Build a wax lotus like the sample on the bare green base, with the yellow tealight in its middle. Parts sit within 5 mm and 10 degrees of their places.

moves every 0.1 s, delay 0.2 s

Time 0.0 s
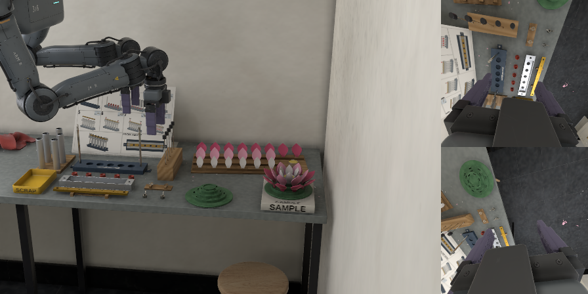C521 R452647679500600500484500401094e377612632 L422654752500600500484500401094e333605750

hold
R500497500 L500497500
R500492500e500492500 L500492500e500492500
R500487500e500485500 L500487500e500485499
R500488500e499486500 L500488500e500486498
R500495500e500494500 L500495500e500494499
L500499500
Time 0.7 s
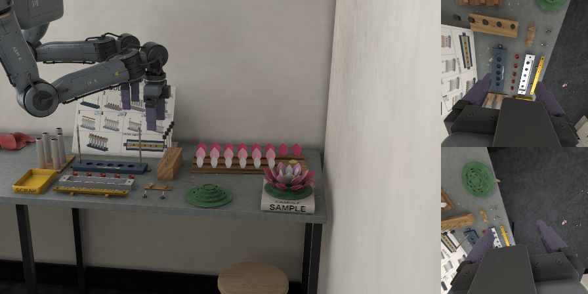C521 R452643679500600500484500401094e377607632 L422649752500600500484500401094e333600750

hold
hold
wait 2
L502502498
L508507492e506503497
L515513484501499501500e512507493
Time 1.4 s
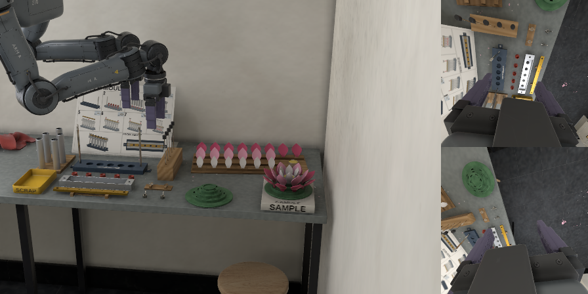C521 R452642679500600500484500401094e377607632 L422649752500600500484500401094e333600750

L521517476e517509491
L525519470e521510490
L525519467499500499500e521510488
L522516468e519508488
L516512474499501499500e514506490
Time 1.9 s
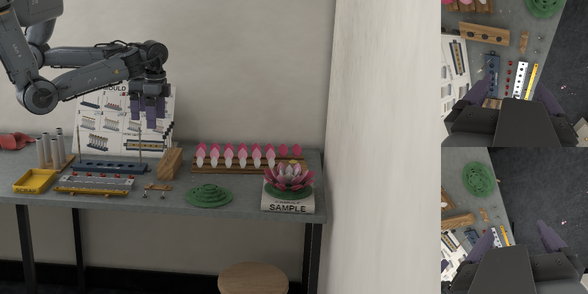C521 R452642679500600500484500401094e377607632 L433658739499600501485501401094e343605746

L510507483499501499500e508503493
hold
L500500499
hold
hold
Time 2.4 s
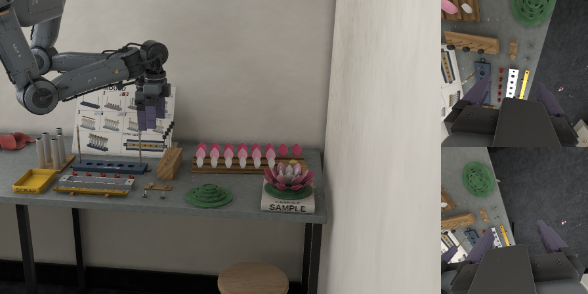C521 R452642679500600500484500401094e377607632 L438662731500600500484500401094e348607744

R494512495
R487523489 L500500500
R476525480
R468520472
R463517467
R461515466
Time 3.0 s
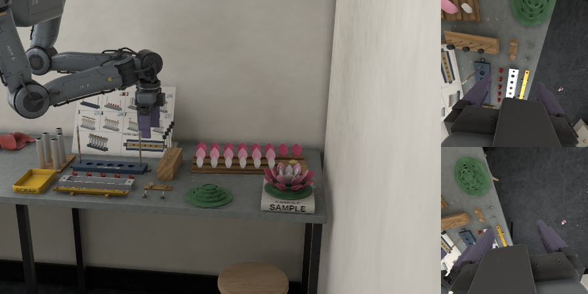C521 R444651673500600500484500401094e365610624 L438662731500600500484500401094e348607743

R461514465
R461513465
R461511466
R461509466
R461508466
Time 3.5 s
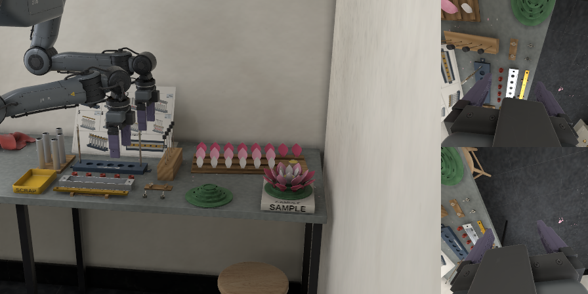C521 R423659654500600500484500401094e340609611 L438662731500600500484500401094e348607743

R461508466
R461508466
R461507466
R461507466
R462506466
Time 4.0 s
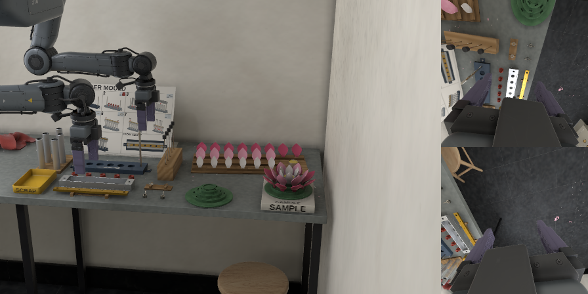C521 R401663635500600500484500401094e313599606 L438662731500600500484500401094e348607743

R463506467
R466505469
R474502477
R484499486
R494499493
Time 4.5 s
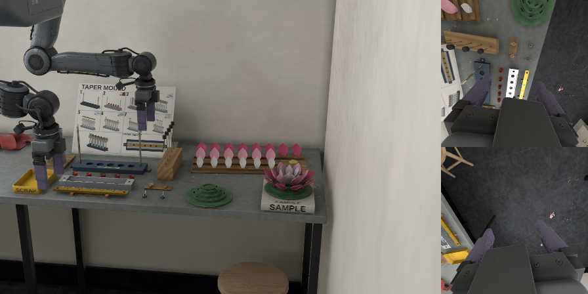C521 R380666616500600500484500401094e294586628 L438662731500600500484500401094e348607743

R499499497
hold
hold
hold
B504501501
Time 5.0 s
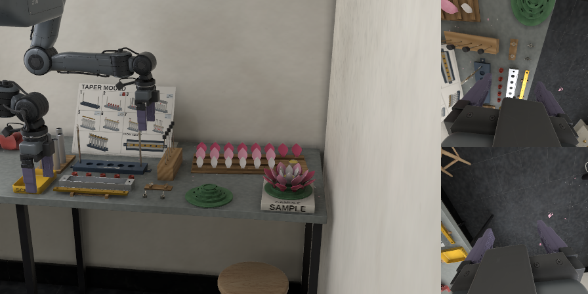C521 R378666614500600500484500401094e293584631 L438662731500600500484500401094e348607744

B511502503
B519503506
B527505508
B535506510
B541507512
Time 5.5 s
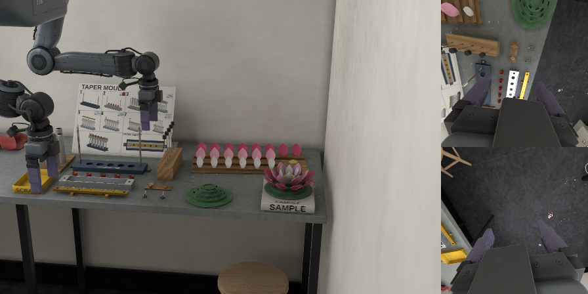C521 R385666615500600500485500401094e302584630 L443662732500600500485500401094e355607744

R501500500 B547509515
B552510516
B557510517
B561511518
B565512520
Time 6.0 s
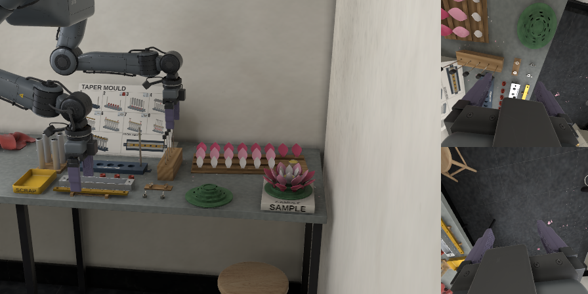C521 R418666618500600500491500400094e332584628 L469662739500600500491500400094e378607744

B567513521
B568513521
B568513520
B568513520
B568513521
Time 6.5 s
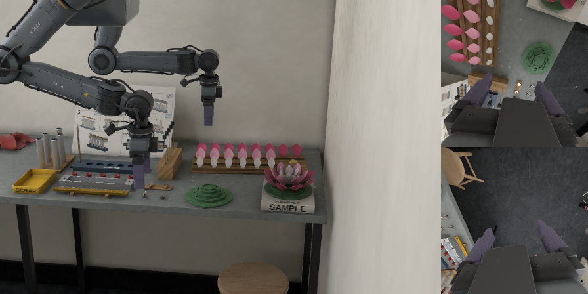C521 R456666624500600500498500400094e374584628 L498662748500600500498500400094e411607748

B565512520
B562512519
B558511517
B554510516
B548509515
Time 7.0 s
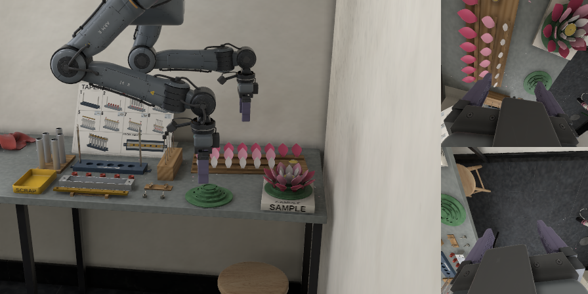C521 R497666633500600500506500400094e414584632 L529662760500600500506500400094e442607754

B542507513
B535506511
B528505509
B521504506
B514502504
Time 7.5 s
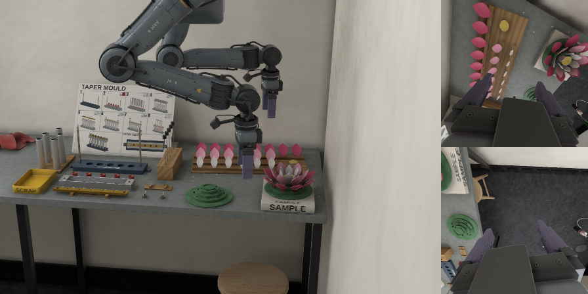C521 R523666641500600500511500401094e438584635 L550662770500600500511500401094e461607758

hold
hold
hold
hold
hold
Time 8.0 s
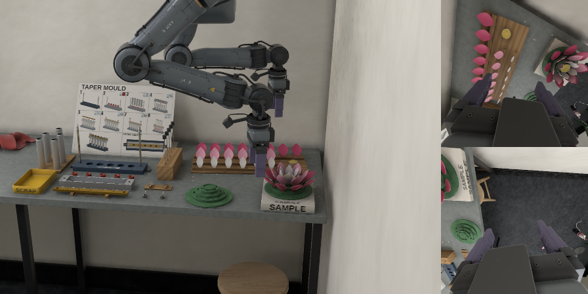C521 R528666643500600500512500401094e442584636 L553662772500600500512500401094e463607759

hold
L504506503500500500460
L509514507500499500460
L514521510500498500460
L518527512500496500500
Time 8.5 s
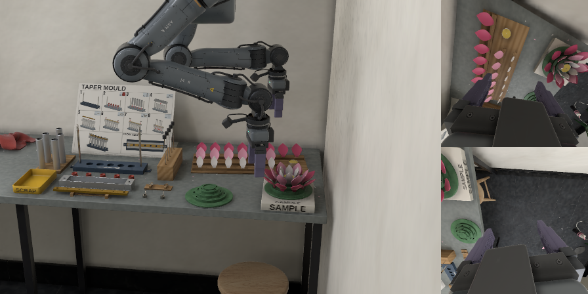C521 R528666643500600500512500401094e442584636 L554664773500600500512500401094e466608759

L523532513502495499500
L526536514504494499462
L527538516503492499500
L526538517502490499500
L520535518499488499500
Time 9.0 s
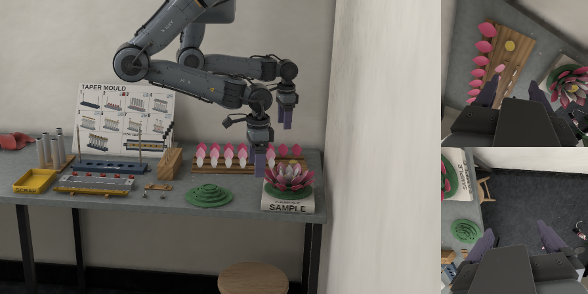C521 R528666643500600500512500401094e442584636 L566681780500600503521503402052e480610765

L513532519496488499500
L509529512497491500500
L507525506499495500500
L504519504
L501513502
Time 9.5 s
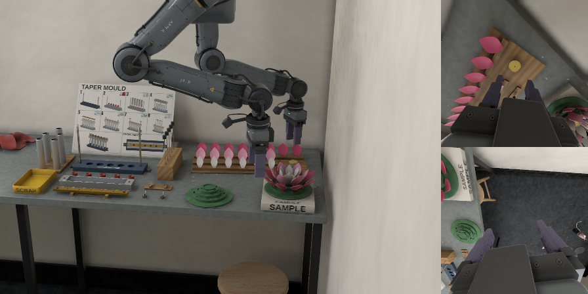C521 R528666643500600500512500401094e442584636 L575699788499600500539500408050e495611764

L500507500
hold
hold
hold
L499509500
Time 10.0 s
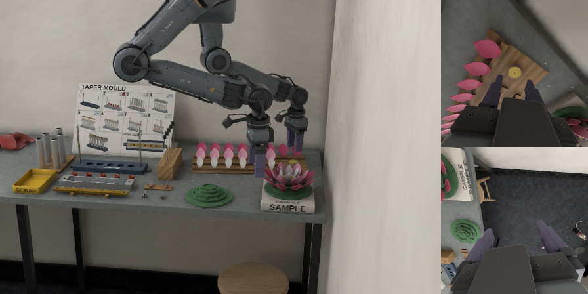C521 R528666643500600500512500401094e442584636 L576704789500600500540500408050e497610765

L499518499500499500500
L499523499
L500523499
L499521500
L500517500
